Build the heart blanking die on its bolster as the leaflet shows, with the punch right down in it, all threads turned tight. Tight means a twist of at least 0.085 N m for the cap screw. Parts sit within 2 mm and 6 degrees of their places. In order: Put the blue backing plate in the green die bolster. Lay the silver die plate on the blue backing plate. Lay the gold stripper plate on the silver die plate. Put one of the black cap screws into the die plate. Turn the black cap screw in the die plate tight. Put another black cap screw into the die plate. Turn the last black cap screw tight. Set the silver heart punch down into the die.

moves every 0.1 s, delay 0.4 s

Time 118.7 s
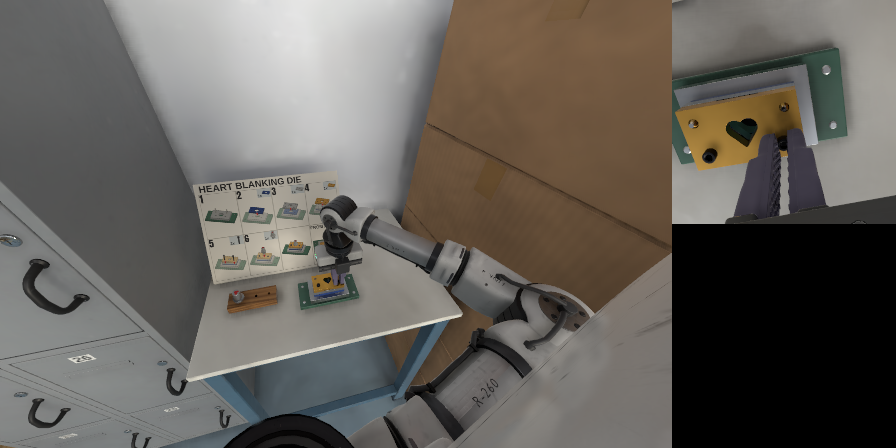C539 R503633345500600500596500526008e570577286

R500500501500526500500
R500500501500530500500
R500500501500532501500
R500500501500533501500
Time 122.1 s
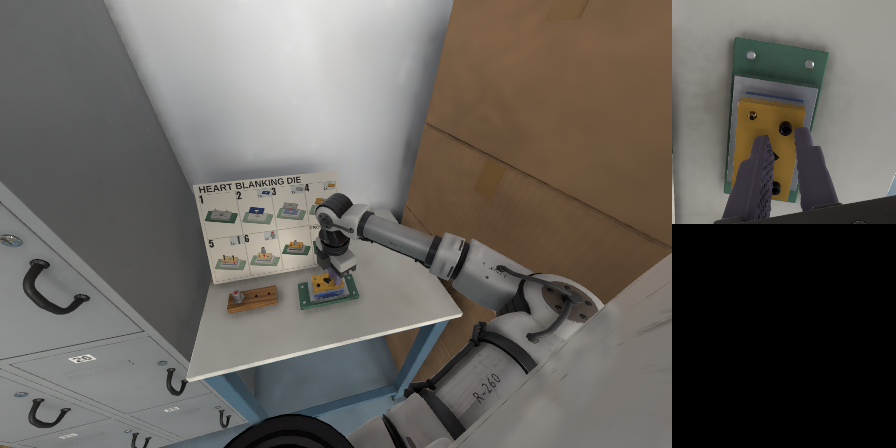C539 R499630344501600502558501418018e569572287

R444498491507489495500e454489541
R444500493507489494500
R445501494506490494500
R445502495506490494500
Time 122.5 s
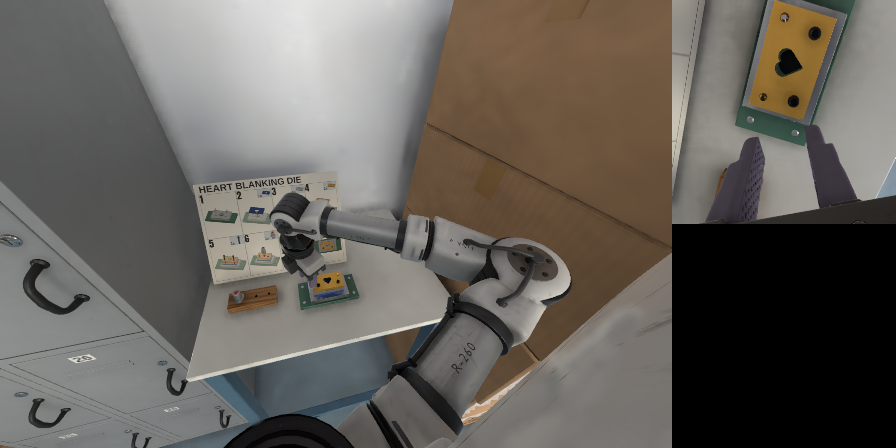C539 R480624340506599511568504427039e559564299

R447506497506490494500
R451508500506491494500
R463507501504493496500
R476505501503495498500
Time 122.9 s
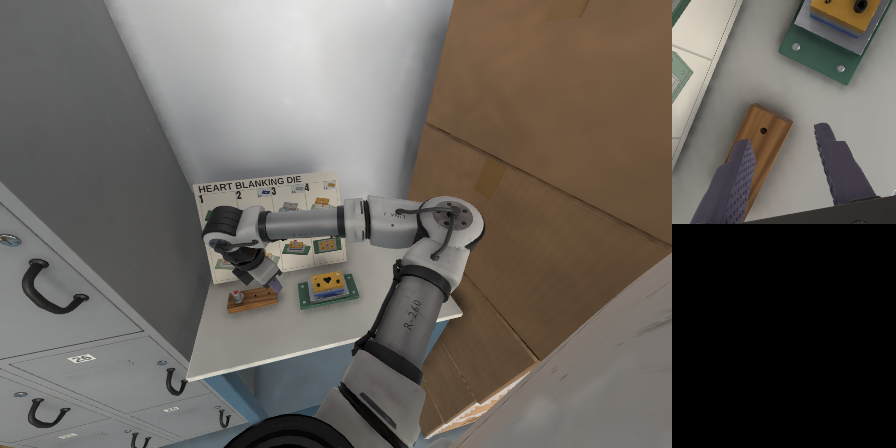C539 R457623338513597522579504439046e538558316

R489503501
hold
R500501500500500500500
R500500500
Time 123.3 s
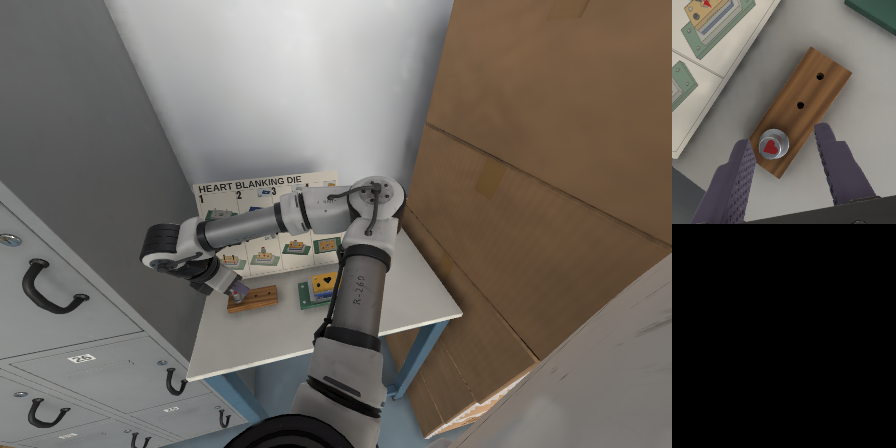C539 R437626338518593532586500450046e515556326

R500500500500500500492
R500503501
R501508503
R501515504
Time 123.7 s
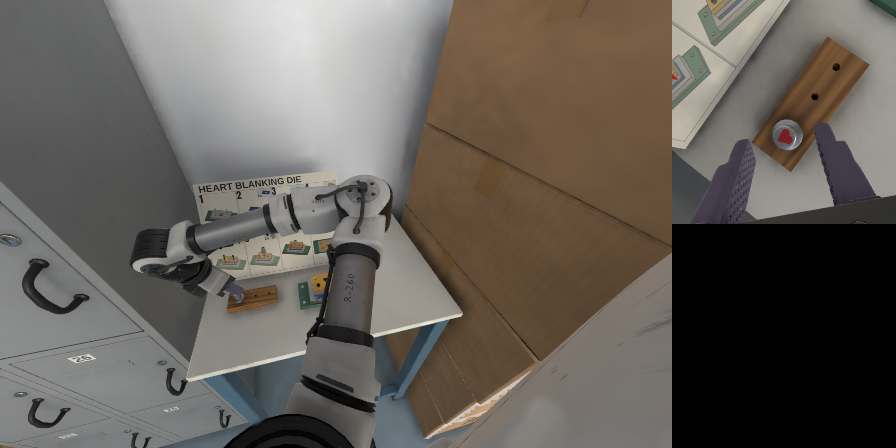C539 R434627338518593533587500451046e511556327

R500519504
R500519502
R500515501
R500510500
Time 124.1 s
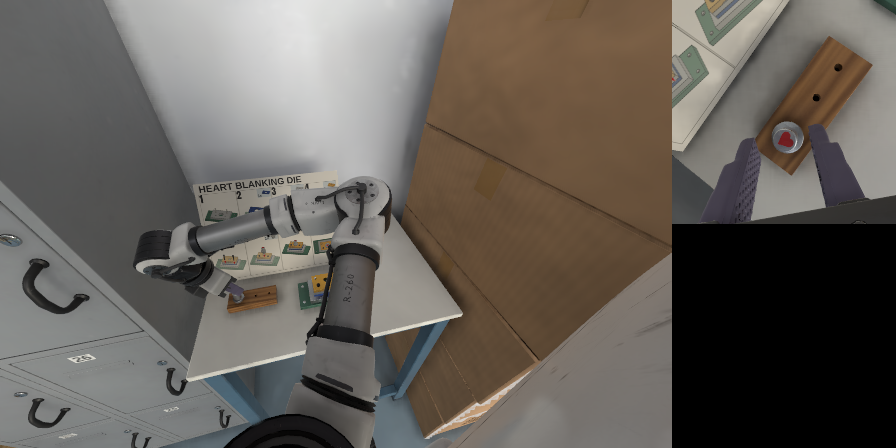C539 R434629339518593533587501451038e511557327

R500506500
hold
hold
R500500500500500500472
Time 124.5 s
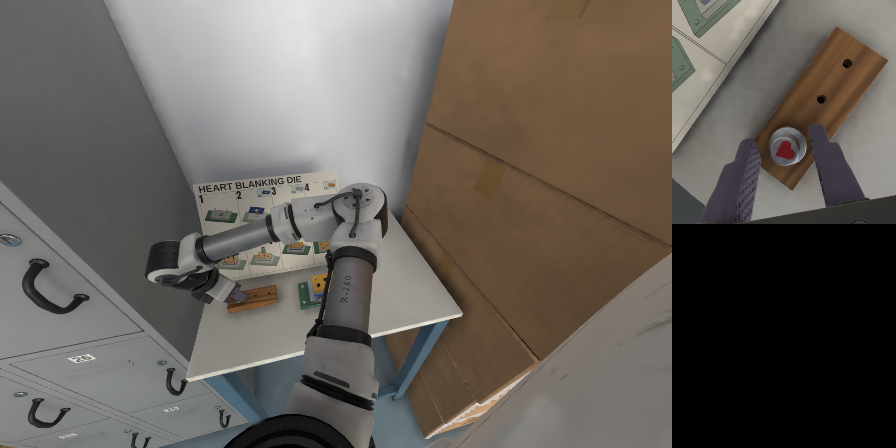C539 R434636340518593533587500451038e511561328

hold
hold
hold
hold
hold
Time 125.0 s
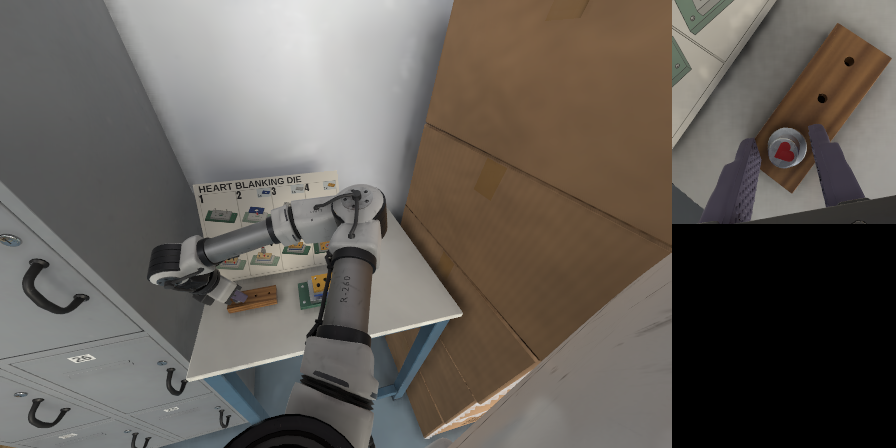C539 R434638340518592533587501451038e510561328

hold
hold
R500497500
R500493500
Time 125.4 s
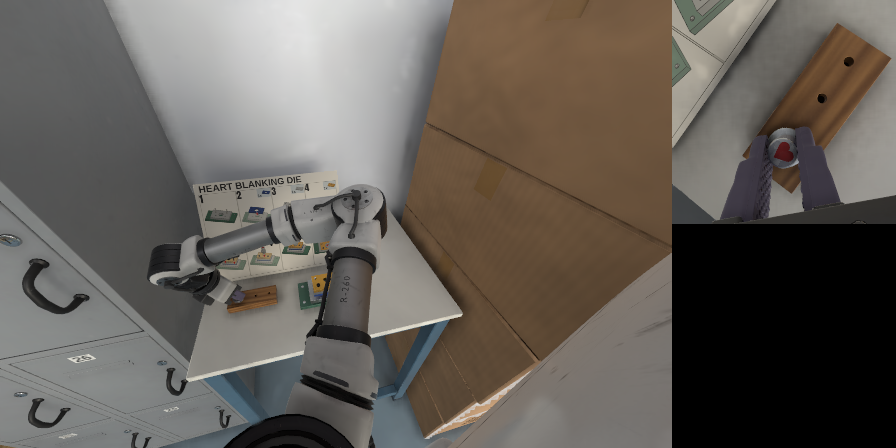C539 R434638340518592533587500451019e510561328

R501486500
R502481500499498499500
R505477501498493499500
R510478502496488499500
R517480503494481499500
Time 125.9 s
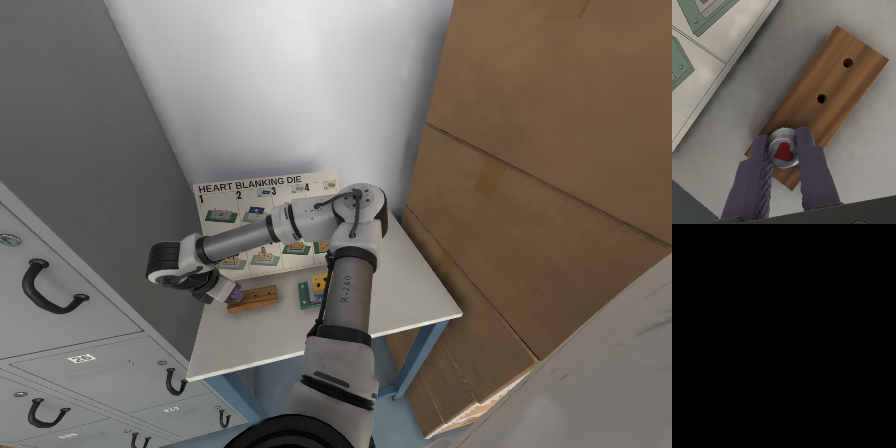C539 R434636340518593533587500451019e511561328

R522483503493475499500e539503487
R526486504493472499500e545507484
R528489504493471500500
R529491505494471500500
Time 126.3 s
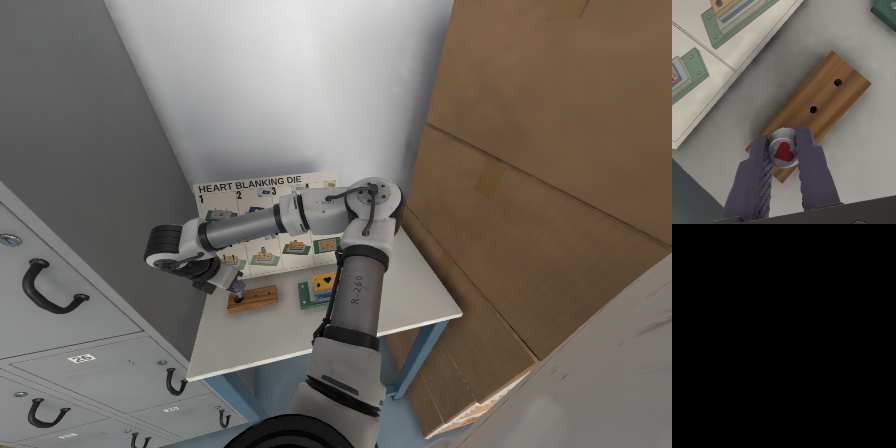C539 R437627340515594531593498463019e516557326

R530493505495470500500
R530495505496470501500
R531496505496470502500
R530497505497470502500
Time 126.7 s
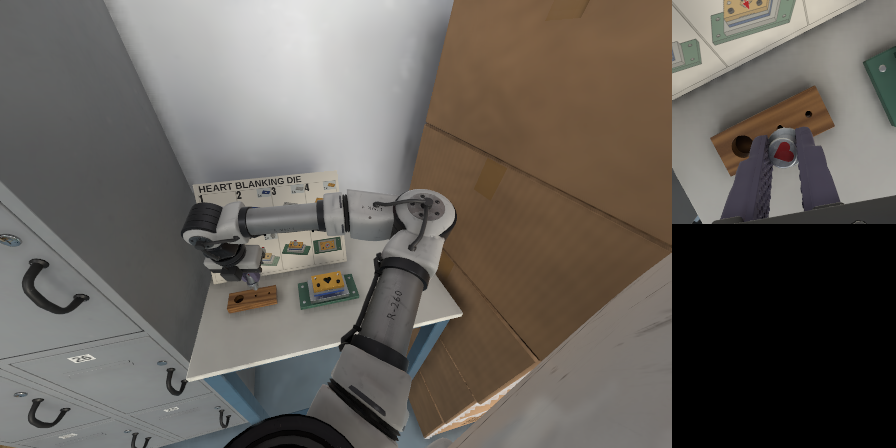C539 R448621342503597525600496503019e533559319

R530497504498470503500
R531498504500471503500
R531499505501471504500
R531501505501470504500
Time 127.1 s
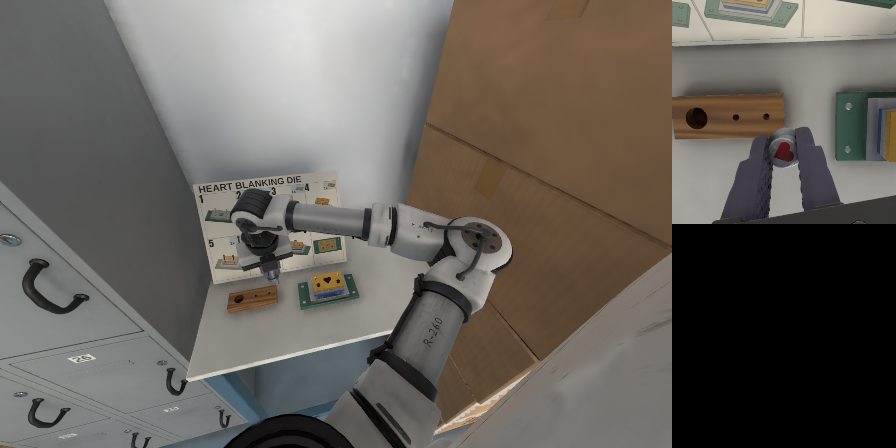C539 R461619343492598517589500545019e550565308

R530502505501470504500
R530502504502471505500
R530503504503471506500
R529506504504472506500
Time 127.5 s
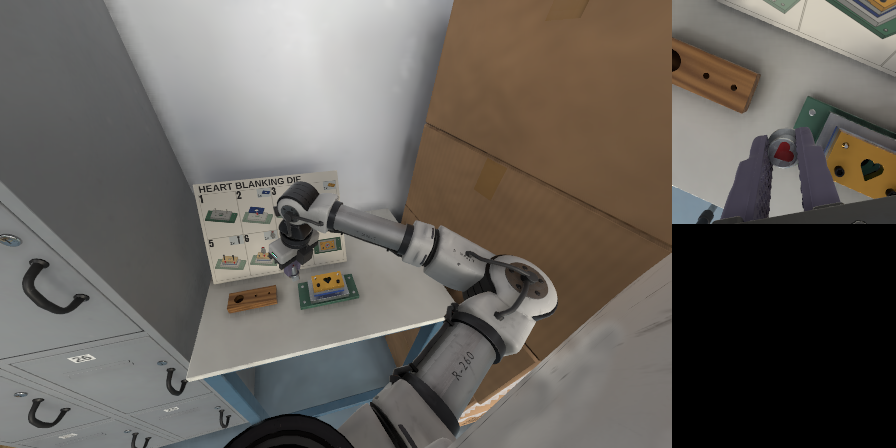C539 R474619345480597511562504578019e562574297

R526507504505474506500
R520506503504480505500
R513504502503487503500
R506502501501494501500
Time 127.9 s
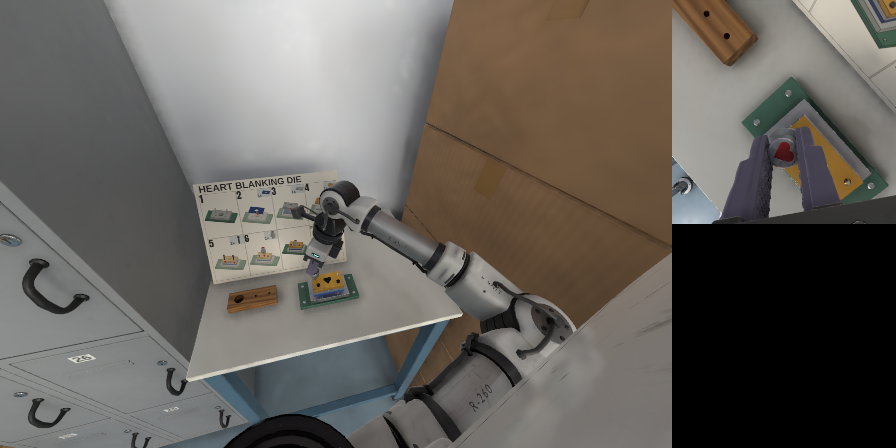C539 R487620346469595503524505597019e569585287

hold
hold
hold
R500501500
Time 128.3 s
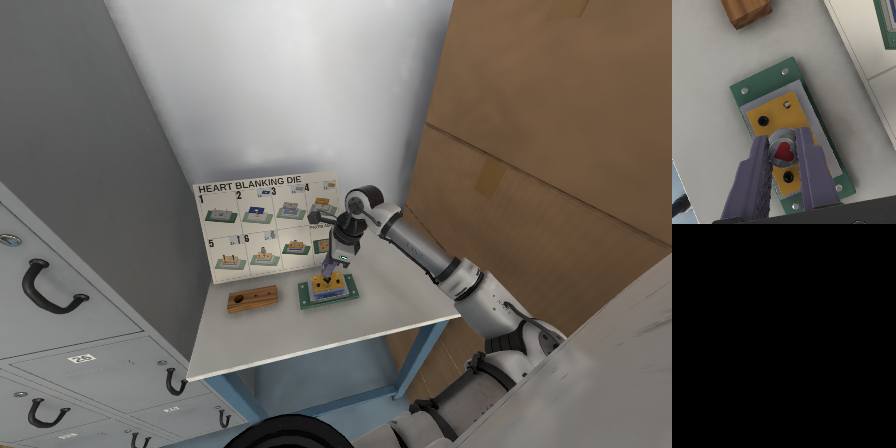C539 R494623347462593499498500600019e571593282

R500503499
R500504499
R499505499500500501500
R499505500
R500505500
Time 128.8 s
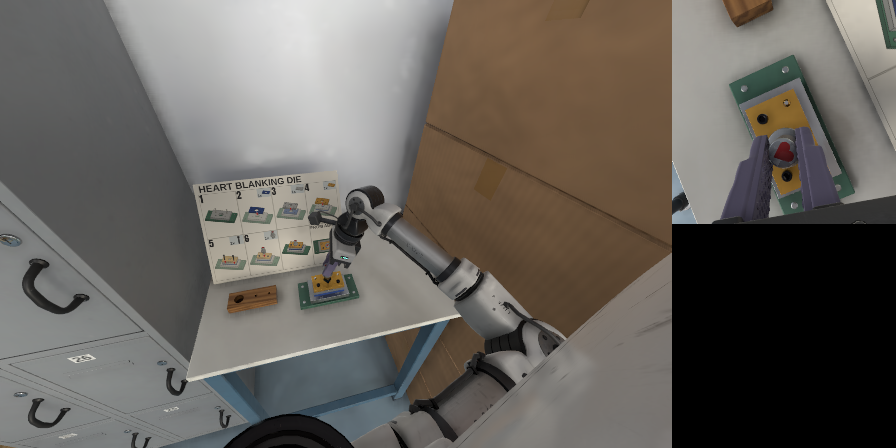C539 R494623347462593498498501600019e571593282

R500504500
R500504500
R500505500
R500504500
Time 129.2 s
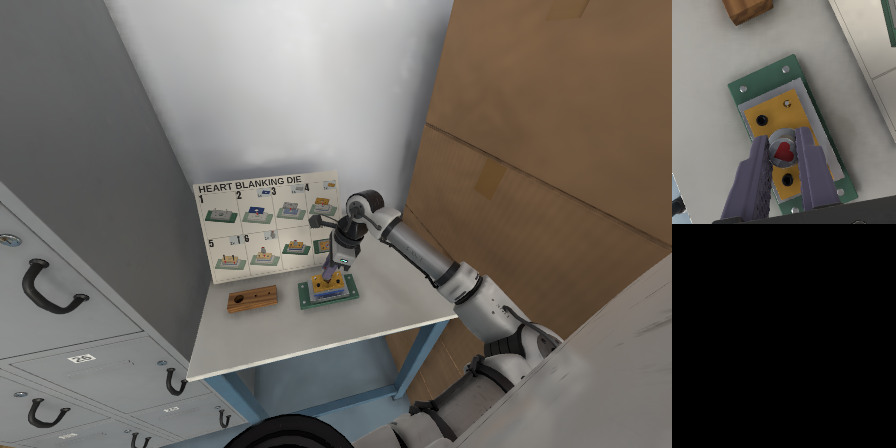C539 R494625347462592499498501600019e572595281

R500504500
R500504500
R500505500
R500504500
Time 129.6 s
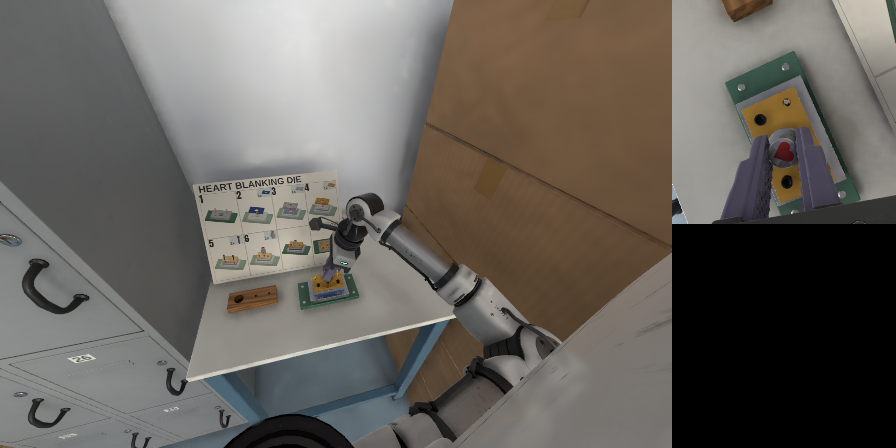C539 R494627347462592498498501600019e572596281

R500504500
R500503500
hold
hold
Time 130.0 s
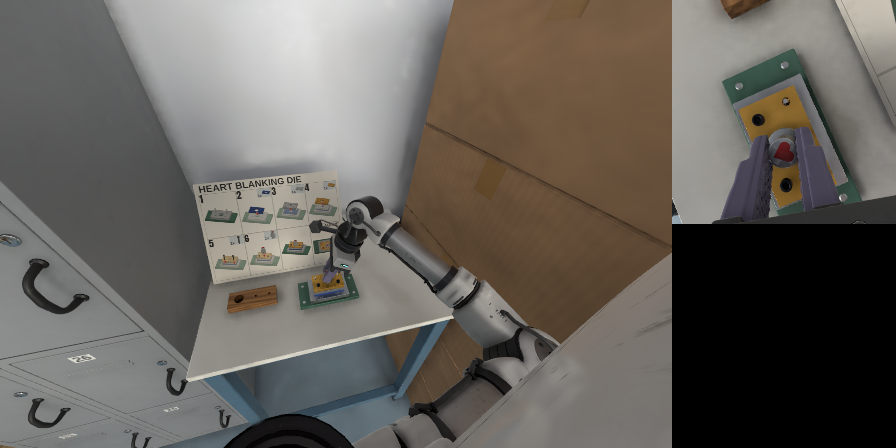C539 R494629347462592498498501600019e572597280

R500501500500501500525
hold
hold
hold
hold
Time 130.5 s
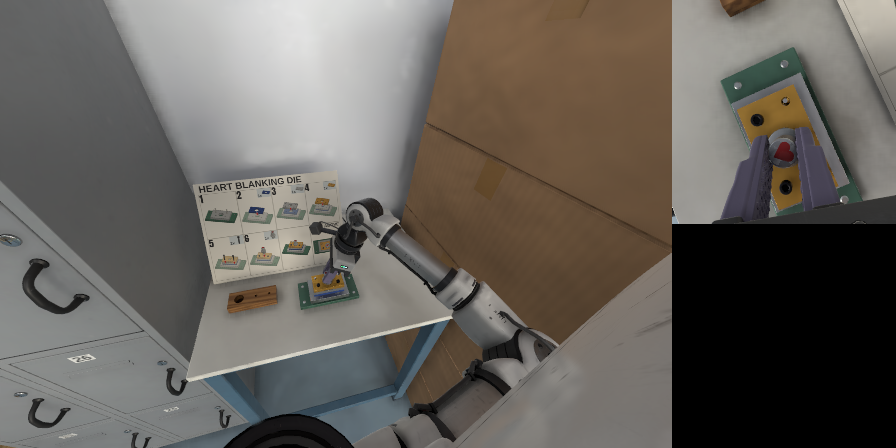C539 R494630347462592498498501600019e572597280

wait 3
R500495500
R500489499
R501480496
R502472492
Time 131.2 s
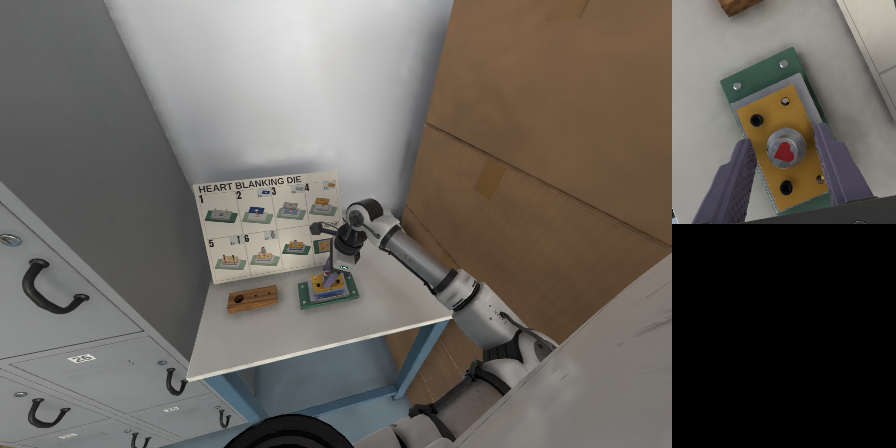C539 R494631347462592499499501600044e572598280

R504466483
R506464475
R507464470
R507466470
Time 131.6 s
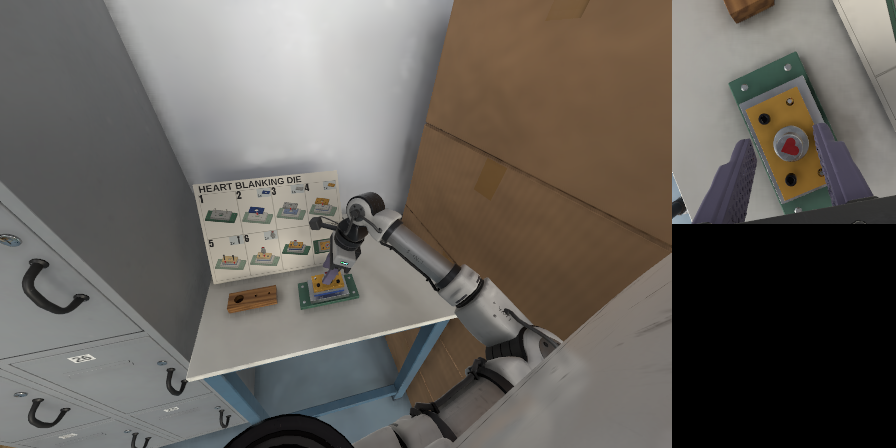C539 R494624346462592499499501600044e572595280

R505474476
R504483485
R502492493
hold
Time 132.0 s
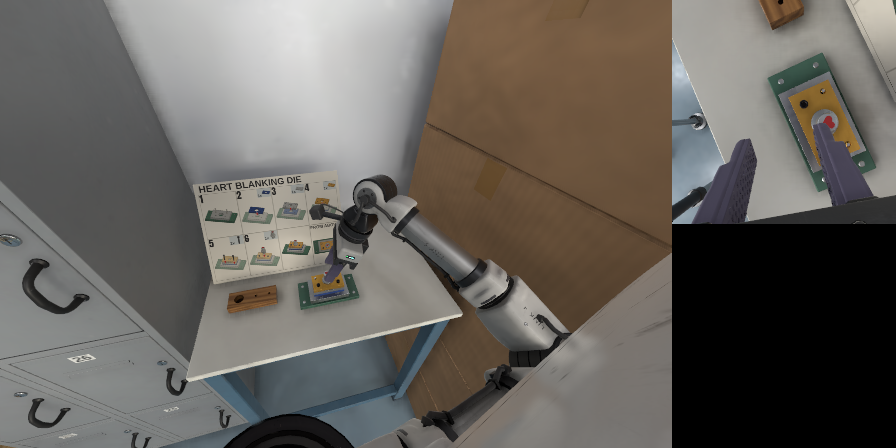C539 R496609336462592499499500600044e575588275

hold
hold
hold
hold
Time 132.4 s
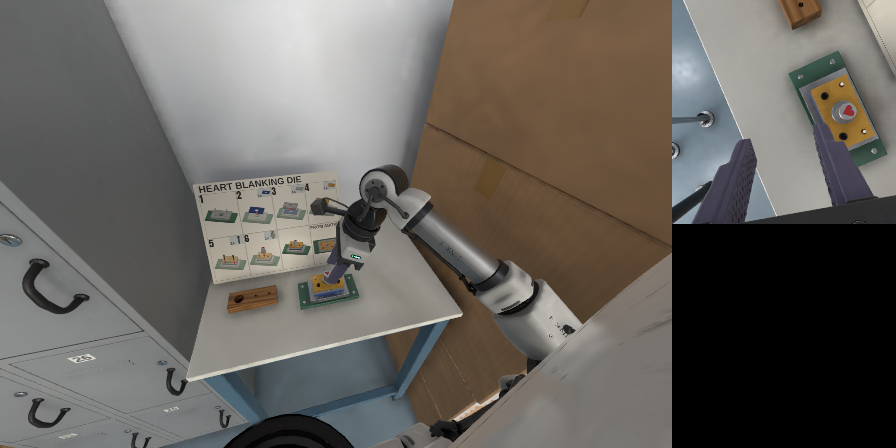C539 R498603330461592499499500600044e577585270

hold
hold
hold
hold
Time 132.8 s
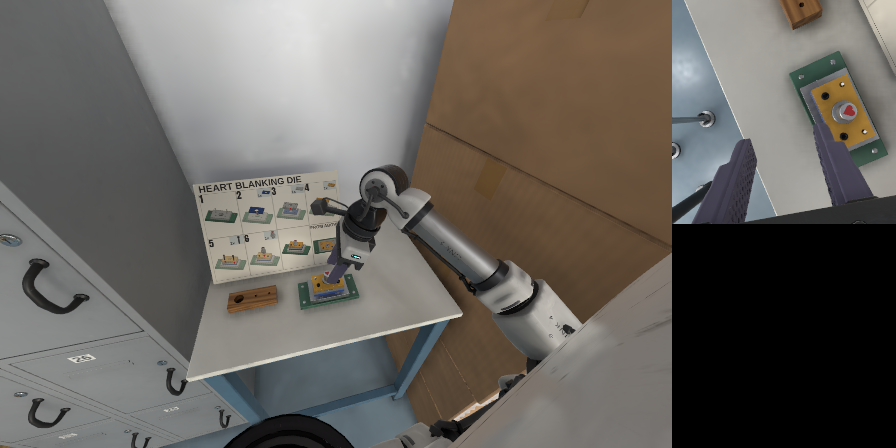C539 R498603330461592499499501600044e577585271

hold
hold
